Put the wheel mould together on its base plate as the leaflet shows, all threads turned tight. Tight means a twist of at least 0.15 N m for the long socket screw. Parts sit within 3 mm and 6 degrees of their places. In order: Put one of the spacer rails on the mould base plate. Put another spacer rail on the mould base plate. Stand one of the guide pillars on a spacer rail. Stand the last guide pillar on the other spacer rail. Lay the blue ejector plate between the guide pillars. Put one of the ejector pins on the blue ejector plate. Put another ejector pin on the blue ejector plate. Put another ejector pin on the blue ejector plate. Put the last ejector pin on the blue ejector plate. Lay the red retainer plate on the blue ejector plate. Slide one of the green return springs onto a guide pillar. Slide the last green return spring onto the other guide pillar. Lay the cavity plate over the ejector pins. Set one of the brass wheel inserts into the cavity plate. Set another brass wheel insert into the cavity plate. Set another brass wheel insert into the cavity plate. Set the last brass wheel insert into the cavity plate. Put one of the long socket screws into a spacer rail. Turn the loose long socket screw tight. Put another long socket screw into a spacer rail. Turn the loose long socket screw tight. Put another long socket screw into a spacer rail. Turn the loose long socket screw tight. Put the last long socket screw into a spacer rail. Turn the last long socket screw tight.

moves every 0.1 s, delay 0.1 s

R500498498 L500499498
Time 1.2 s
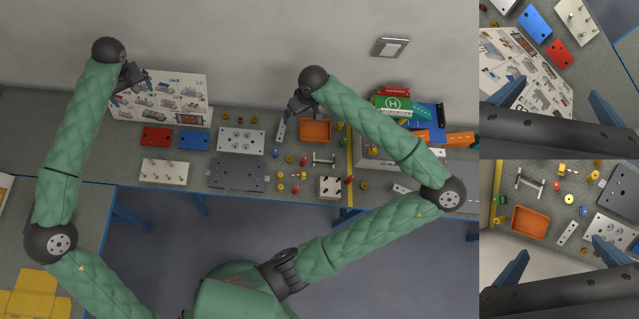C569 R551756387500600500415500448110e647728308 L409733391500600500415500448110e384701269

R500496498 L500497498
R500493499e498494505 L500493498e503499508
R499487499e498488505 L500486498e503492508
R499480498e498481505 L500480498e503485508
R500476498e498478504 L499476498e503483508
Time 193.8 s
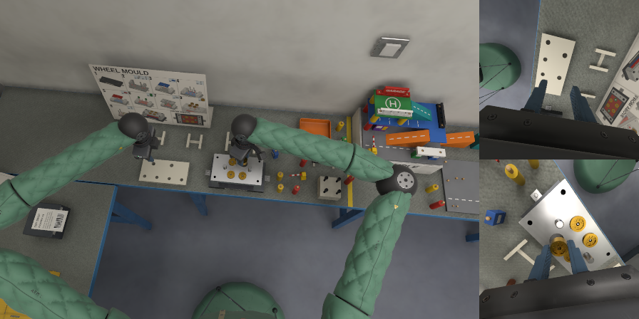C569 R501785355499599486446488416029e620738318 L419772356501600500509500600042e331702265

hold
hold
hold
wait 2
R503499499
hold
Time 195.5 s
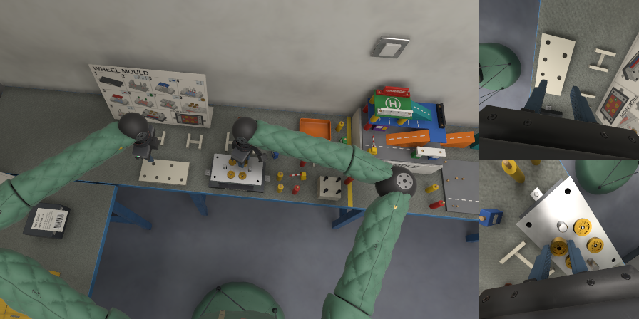C569 R502789355499599486451487414029e621741318 L419772356501600500509500600042e331702265

R501500500500482503500e497505502
R501500500500482503500
R501499500501483502500
R501500499504485501500
R501500498506486501500
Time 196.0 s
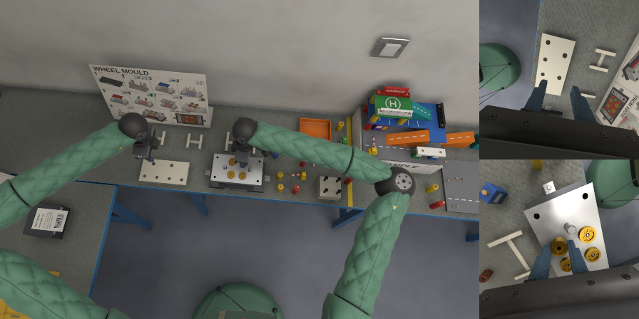C569 R502790355499599487480487403029e621743318 L419773356501600500509500600042e331702265

R501500498507491500500
R501500498507497500500
R501502498506500500500
R501503498505500500500
hold
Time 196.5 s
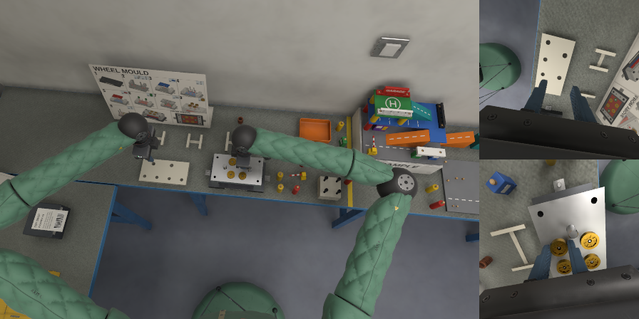C569 R502791355500600499490499400029e622743317 L419772356501600500509500600042e331702265

hold
hold
R501500499500500500513
hold
hold
hold
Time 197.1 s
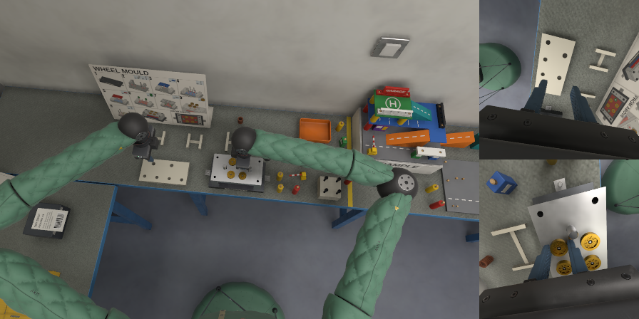C569 R502791355500600500490500400030e622743317 L419772356501600500509500600042e331702265

hold
hold
R501495499
R501489499
R502481498
R505475497500499500500e500488499
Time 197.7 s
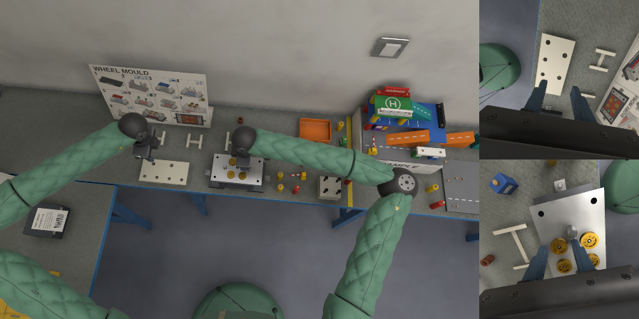C569 R502789355500600500490500400042e622742317 L419772356501600500509500600042e331702265

R512477495500495500500
R522483492500488500500
R530493490500480500500
R533497489500473500500
R534499488500469500500
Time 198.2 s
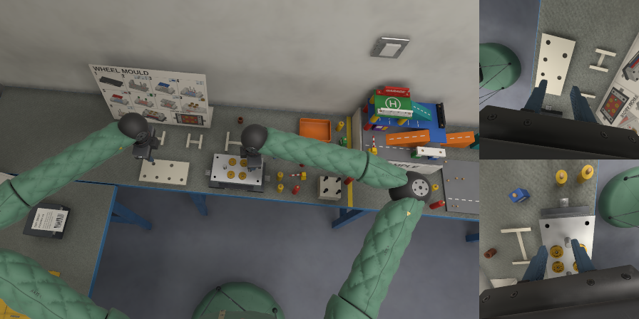C569 R512781351500600500512500401042e629738313 L419772356501600500509500600042e331702265

R533499489500469500500e525507483
R534498489500468500500e526505481
R534498488500468500500e526506480
R534499488500469500500e524507480
R534499488500469500500
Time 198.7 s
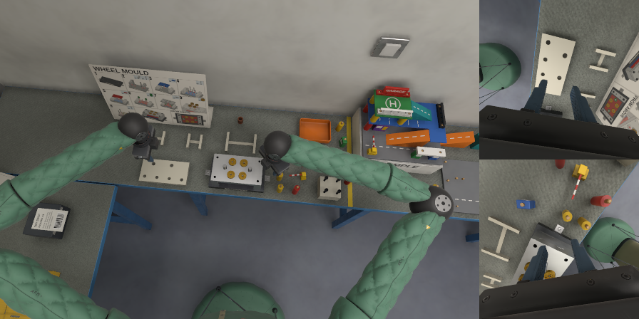C569 R529781346500600500564500423042e645741302 L419772356501600500509500600042e331702265

R534499489500468499500
R533499488500468499500
R534499488500468500500
R534499488500468500500e523505475
R533499489500469500500e522504475
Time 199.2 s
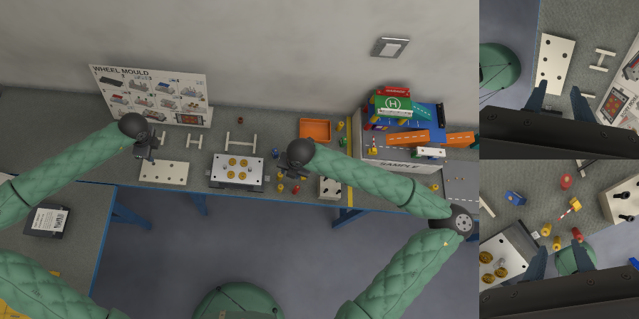C569 R546781340500600501595500470042e658744289 L419772356501600500509500600042e331703265

R533498489500468500500e520504475
R534499488499468500500
R534499488499468499500
R533499488500469499500
R533499489500470500500
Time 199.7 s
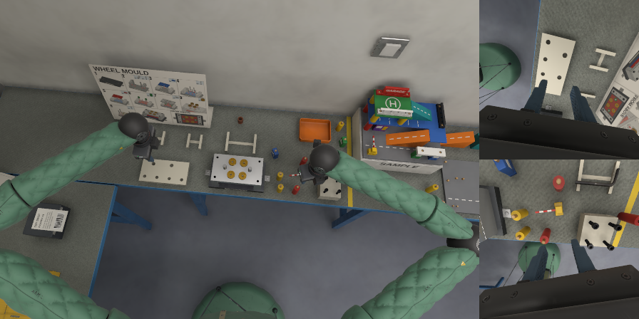C569 R564781335500600500596500527042e670746274 L419772356501600500509500600042e331703265

R532499489500475500500
R531501489500482500500e516502472
R525502491500491500500
R517503494
R508503496
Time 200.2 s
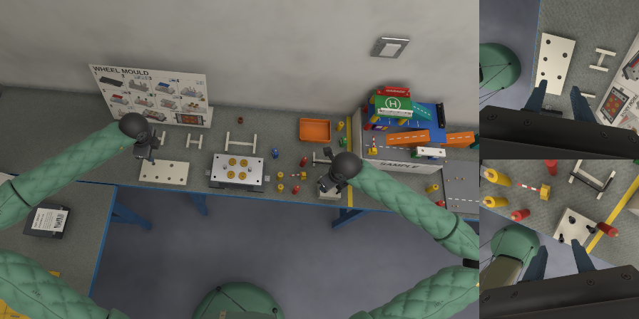C569 R579782330500600500583500556042e680747259 L419772356501600500509500600042e331702265

hold
R500499499
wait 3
R499499499
R498499499500499500500
hold
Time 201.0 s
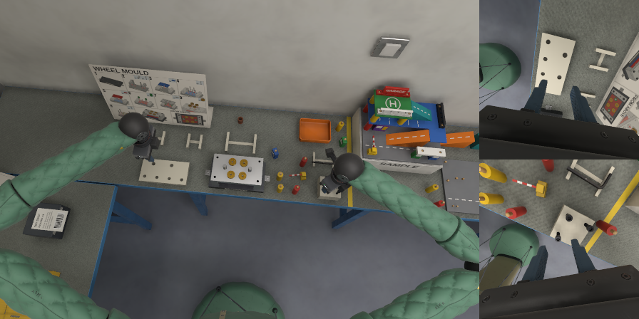C569 R580783330500600500583500556042e681748256 L419772356500600500509500600042e331702265

R498498499
hold
hold
R500504499500500500486
R500511498
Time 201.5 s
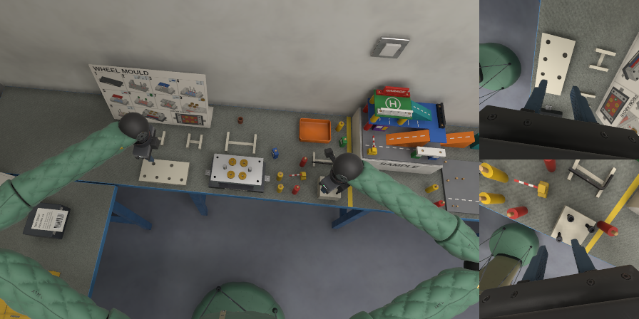C569 R579783330500600500582500557042e681748257 L419772356500600500509500600042e331702265

R500520498
R500523499
R500519499
R500512499
hold
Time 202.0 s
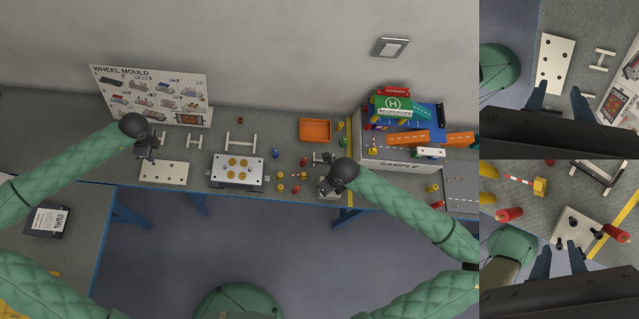C569 R580793329500600500582500557028e681751256 L419772356500600500509500600042e331702265

hold
hold
R499499499501500500472
hold
hold
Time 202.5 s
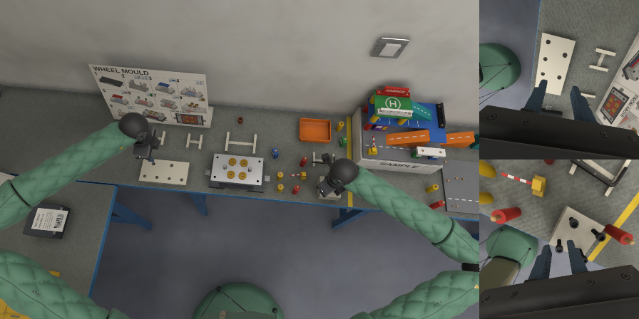C569 R580794329500600500582500557028e681752256 L419772356500600500509500600042e331702265

R500498499
hold
hold
R500495499
R500490499
R499483499
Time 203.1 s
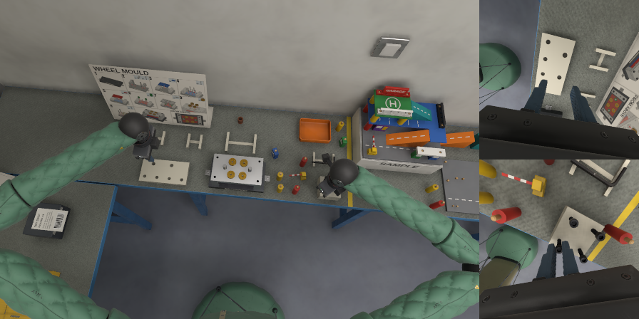C569 R580793329500600501582500557012e681751255 L419772356500600500509500600042e331702265

R499475499e496492507
R499465499e496488508
R499454499e494484510
R495450499
R489452501499498500500
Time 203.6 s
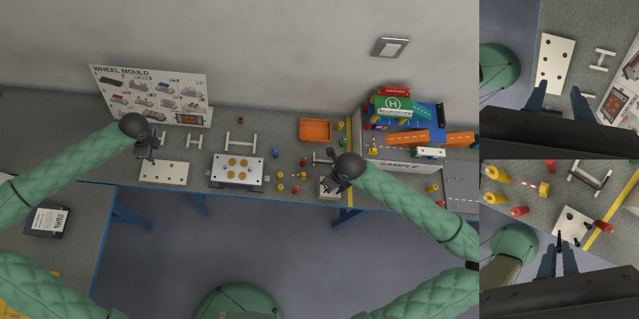C569 R579777329500600501582500557012e681746257 L419773356500600500509500600042e331702265

R477461502499496500500
R466475503500493499500
R455485505500491499500
R449494505500490500500e469492546
R445498505500490501500e465493547
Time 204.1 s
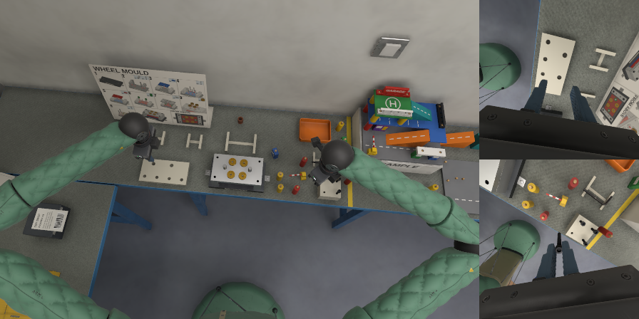C569 R564763331501600500576500565012e672740272 L419772356500600500509500600042e331703265

R444498505500490501500e462494547
R444499506500490500500e458498548
R445499506501490500500e458497544
R446499505501490501500e457499541
R449498505500490501500e458499537
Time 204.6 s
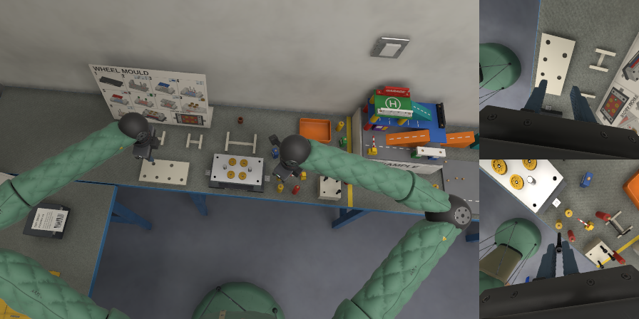C569 R534763335501600500562499578012e653736295 L419772356501600500509500600042e331702265

R455500504500491501500e461501532
R465503503501494500500e469501524
R478506502501497500500
R489508500
R497507499
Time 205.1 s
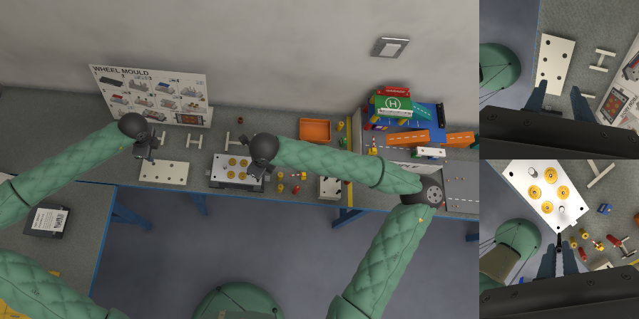C569 R515765337501600500553499585012e636735308 L418773356501600500509500600042e331702265

R500503499500500501500
hold
hold
hold
hold
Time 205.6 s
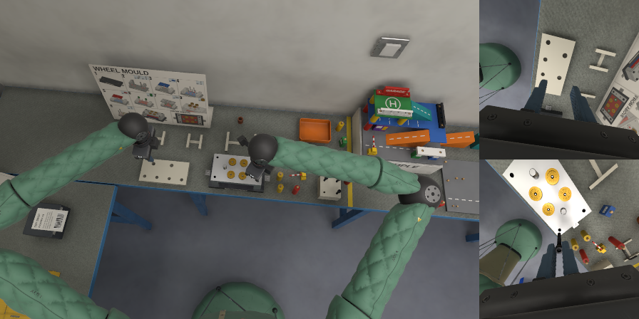C569 R515766337500600500553500585012e635736309 L418772356501600500509500600042e331702265

R503499499
hold
hold
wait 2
R500504499
R501511499
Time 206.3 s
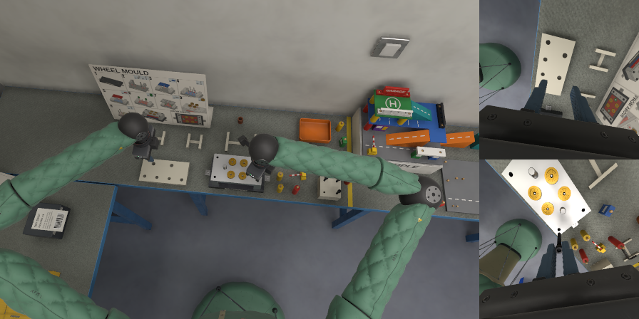C569 R515766337500600500553500585012e635736309 L419772356501600500509500600042e331702265

R501516499499500500500
R501519498
R500520498
R501520499
R501520499e499511501
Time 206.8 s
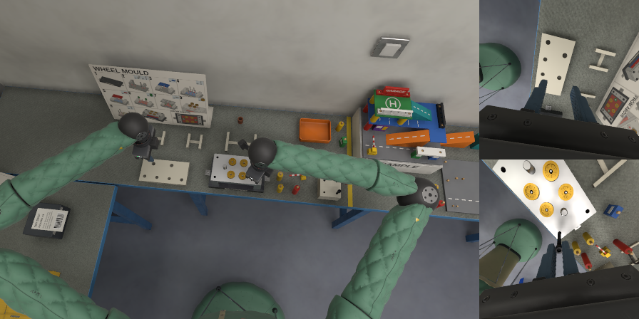C569 R515775337500600499553501585012e636741309 L419773356501600500509500600042e331702265

R501520499e501510500
R500520499
R501520499
R501517499
R501513499
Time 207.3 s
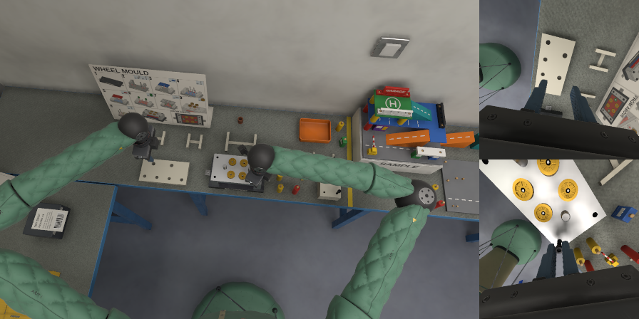C569 R515786337500600499553501585012e637746309 L419772356501600500509500600042e331703265

R501508499
R501505499
hold
R500501499
hold
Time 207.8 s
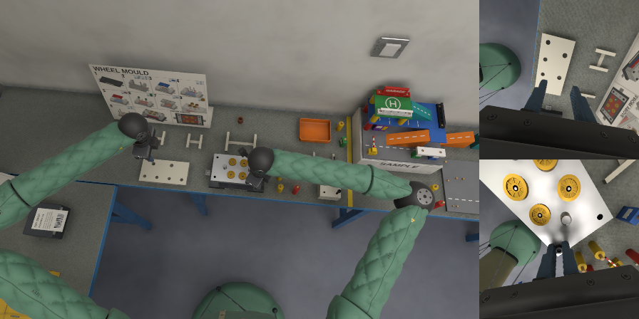C569 R515791337500600499553500585012e637749309 L419772356501600500509500600042e331703265

hold
R500500499500523500500
R500500499500546500500e499500501
R500500499500557500500
R500500498501558500500e498498501
R500500498500559500500
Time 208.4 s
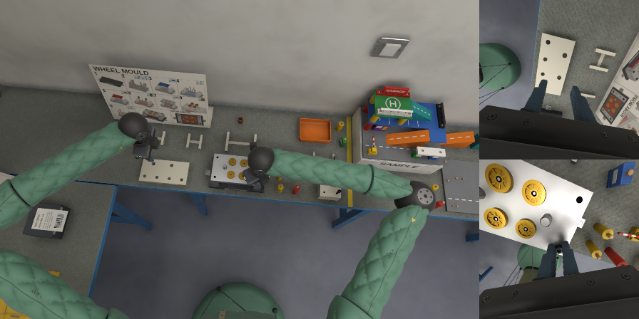C569 R515791337500600499592500538012e637748309 L419772356501600500509500600042e331702265

R500500498500559500500e498498501
R500500498500558500500
R500500498500558500500
R499500498500558500500e497499502
R499500499500559500500
